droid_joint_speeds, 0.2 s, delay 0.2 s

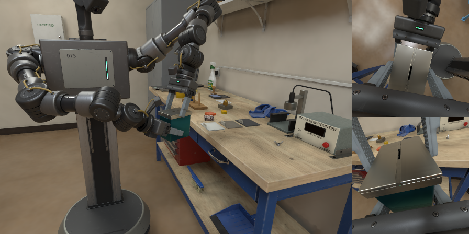R joints 69 -14 -72 56 -53 20 -137, 452 296 79, -35 84 -42, 92 38 -1, 70. L joints -32 135 20 127 -29 18 -87, 451 304 153, 14 -34 -93, -92 -39 0, 74. Torso joints 698. Camera 1173 67 370, -90 30 -30, 31 95 1

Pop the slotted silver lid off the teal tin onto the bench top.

[0.00, 0.00, 0.00, 0.00, 0.00, 0.00, 0.00, 0.45, 0.08, 0.01, 0.01, -0.02, -0.03, 0.09, 0.03, 0.42, 0.000]
